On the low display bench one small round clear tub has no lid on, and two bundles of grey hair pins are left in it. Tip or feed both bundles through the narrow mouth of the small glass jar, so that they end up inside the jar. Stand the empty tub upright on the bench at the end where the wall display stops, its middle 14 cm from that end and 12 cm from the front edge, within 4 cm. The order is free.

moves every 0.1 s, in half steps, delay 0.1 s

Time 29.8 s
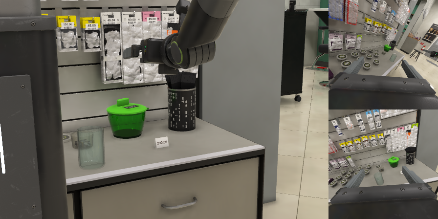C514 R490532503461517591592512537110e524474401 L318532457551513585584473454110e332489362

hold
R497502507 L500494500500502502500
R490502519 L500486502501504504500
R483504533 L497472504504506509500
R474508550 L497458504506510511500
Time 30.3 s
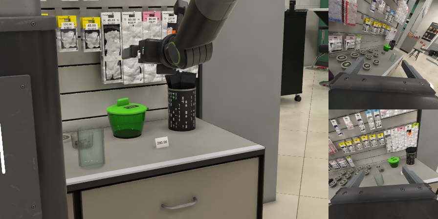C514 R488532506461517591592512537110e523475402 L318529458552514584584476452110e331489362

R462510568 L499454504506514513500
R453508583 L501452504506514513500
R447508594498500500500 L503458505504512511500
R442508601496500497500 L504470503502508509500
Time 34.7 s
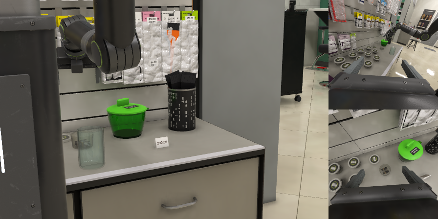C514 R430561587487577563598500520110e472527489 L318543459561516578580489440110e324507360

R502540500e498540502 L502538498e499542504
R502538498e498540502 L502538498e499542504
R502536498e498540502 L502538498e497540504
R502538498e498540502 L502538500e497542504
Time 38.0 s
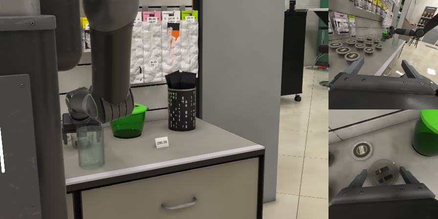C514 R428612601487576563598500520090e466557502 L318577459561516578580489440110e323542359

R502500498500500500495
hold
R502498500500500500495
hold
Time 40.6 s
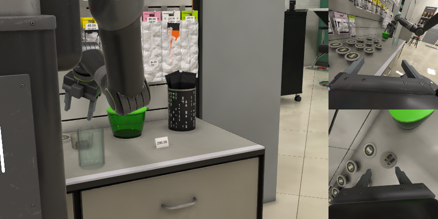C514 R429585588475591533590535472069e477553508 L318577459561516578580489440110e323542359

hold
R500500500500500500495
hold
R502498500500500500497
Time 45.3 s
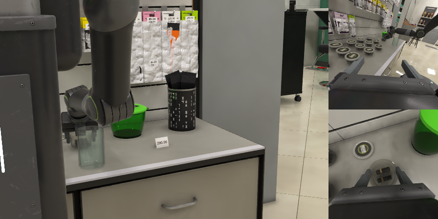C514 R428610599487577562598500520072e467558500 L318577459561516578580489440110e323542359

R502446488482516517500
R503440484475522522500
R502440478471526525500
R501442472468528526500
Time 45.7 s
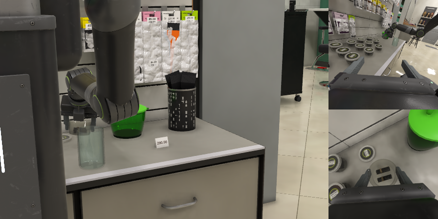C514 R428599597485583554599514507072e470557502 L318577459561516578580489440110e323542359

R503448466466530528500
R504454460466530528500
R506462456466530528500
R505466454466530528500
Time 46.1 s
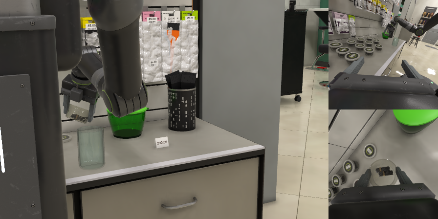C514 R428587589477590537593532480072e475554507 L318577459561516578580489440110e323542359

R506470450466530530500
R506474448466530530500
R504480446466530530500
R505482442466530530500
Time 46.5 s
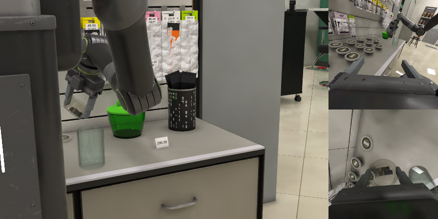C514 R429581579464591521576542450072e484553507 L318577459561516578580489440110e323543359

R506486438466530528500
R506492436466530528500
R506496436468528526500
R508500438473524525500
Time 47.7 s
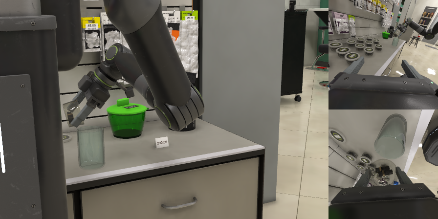C514 R432579550434575503531531410072e506557489 L318577459561517578580489440110e323543359

hold
R502500500497500504500
R504500501496500509500
R504500501497500516500
R506500499494500521500
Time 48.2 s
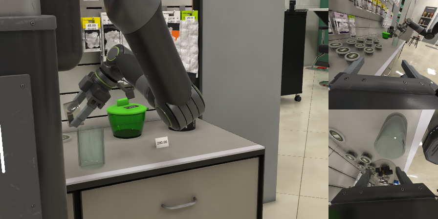C514 R432579550432573502530530410072e507557489 L318577459561517578580489440110e323543359

R506500499493500527500
R508498502492500529500
R508496502492500529500
R508496500492500529500
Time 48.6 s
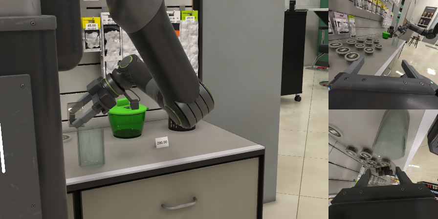C514 R433579550419559498524531408072e512555487 L318577459561517578580489440110e323543359

R508496500492502529500
R508494502492500529500
R510494502492500529500
R510494502493500527500
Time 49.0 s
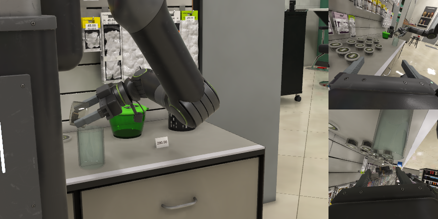C514 R435579551408539495517530406072e514555486 L318577459561517578580489440110e323543359

R508494502495502526500
R508494502495502526500
R506498499494500519500
R504498499496498511500
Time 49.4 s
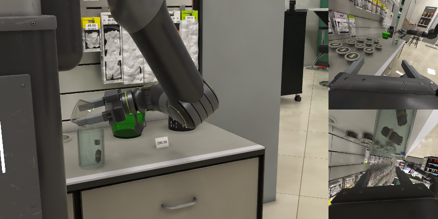C514 R436578551402520495510528405072e513555486 L318577459561517578580489440110e323543359

hold
hold
hold
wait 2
R498500498
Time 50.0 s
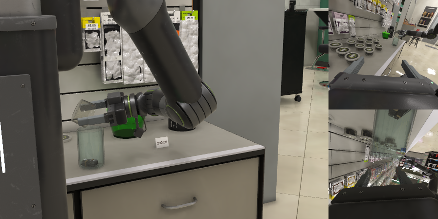C514 R437578551401515494510527404072e512556486 L318577459561517578580489440110e323543359

hold
hold
hold
R506490503502500498500
R513480507505500495500
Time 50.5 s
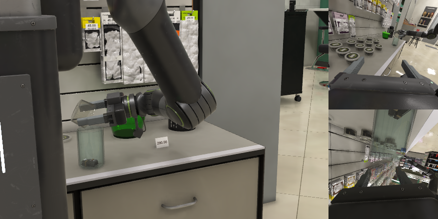C514 R437578551401515494510527404072e512556486 L318577459561517578580489440110e323543359

R528478514508498489500
R545480521511496484500
R559484530515494476500
R570492536520492469500
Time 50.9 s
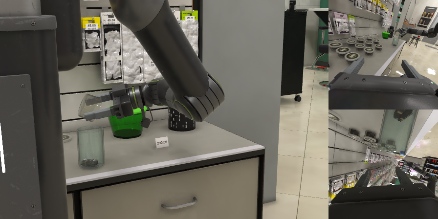C514 R443574554403523493514532406072e518551489 L318577459561517578580489440110e323543359

R578500541526492462500
R581504542529492457500
R580506542531490455500
R578510539531490453500
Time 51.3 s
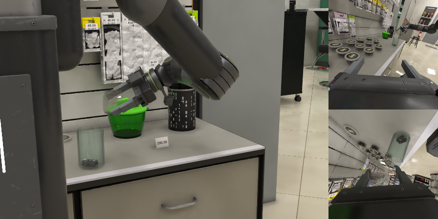C514 R459573564414550495530542414072e526541496 L318577459561517578580489440110e323543359

R576510541531490453500
R576510541531490453500
R576510539532490451500
R576510541532490451500
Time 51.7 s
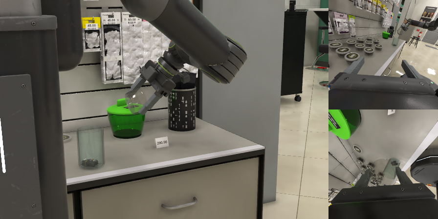C514 R476576573437578504553546429072e531533500 L318577459561517578580489440110e323543359

R574510541532490451500
R576510541532490451500
R578514541531490453500
R577516543531490453500
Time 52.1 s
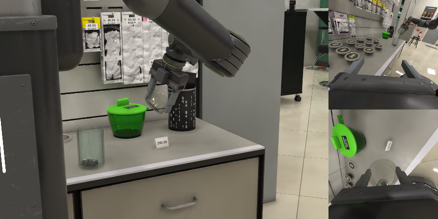C514 R493579582469593521574538444072e533530501 L318577459561517578580489440110e323543359

R577520543531490453500
R577524543531490455500
R579532544531492457500
R579542544528492459500
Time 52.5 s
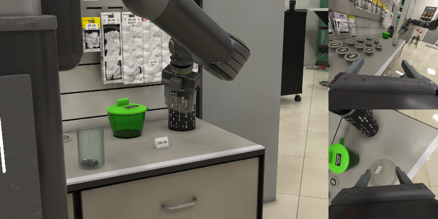C514 R511583593499591542589520458072e532532499 L318577459561517578580489440110e323543359

R576556541526492462500
R566566537522494470500
R550574526513498484500
R534576515
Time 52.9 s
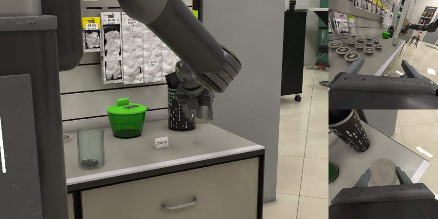C514 R528595602520578559594501466072e526539499 L318577459561517578580489440110e323543359

R521566508500500500500
R511552504500500500500
R504540501
R500526498
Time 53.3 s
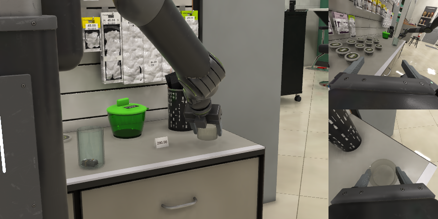C514 R533609605522577560594500466072e518542503 L318577459561517578580489440110e323543359

R498512498
hold
hold
R500502498500500500516
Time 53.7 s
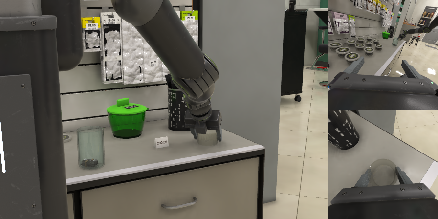C514 R533612605522577560594500466072e515542505 L318577459561517578580489440110e323543359

hold
hold
hold
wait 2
R500496498500500500512
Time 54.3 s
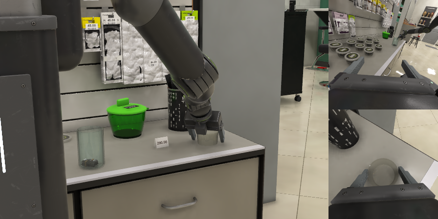C514 R533613605522577560594500466088e515543505 L318577459561517578580489440110e323543359

R499488494
R496478487
R494464480
R492452476
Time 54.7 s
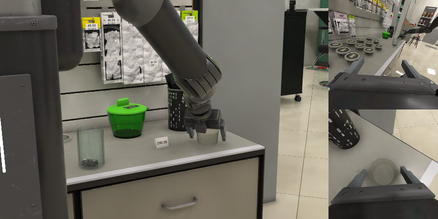C514 R533611604522577560594500466100e518543503 L318577459561517578580489440110e323543359

R491438472
R489430471
R492432476
R493442482
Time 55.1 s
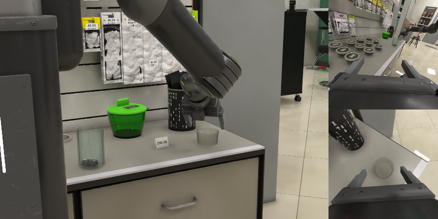C514 R531598598522577560594499466100e528540494 L318577459561517578580489440110e323543359

R496458489
R497472493
hold
R500496498
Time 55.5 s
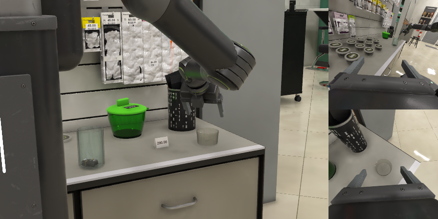C514 R530588596522577560594500466100e534536492 L318577459561517578580489440110e323543359

hold
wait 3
R500496500
hold
hold
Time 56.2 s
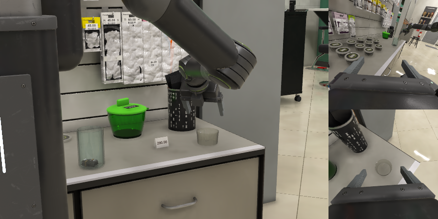C514 R530588596522577560594500466100e534535492 L318577459561517578580489440110e323543359

hold
hold
hold
hold
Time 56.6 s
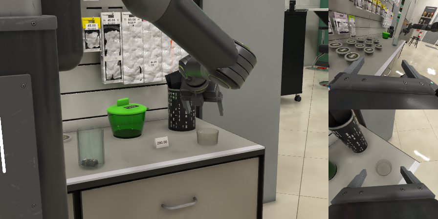C514 R530588596522577560594500466100e534535492 L318577459561517578580489440110e323543359

hold
hold
hold
hold
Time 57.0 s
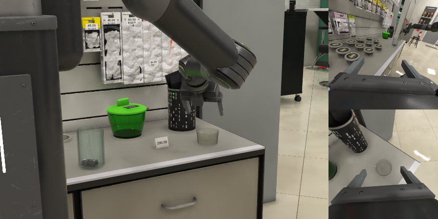C514 R530588596522577560594500466100e534535492 L318577459561517578580489440110e323543359

done
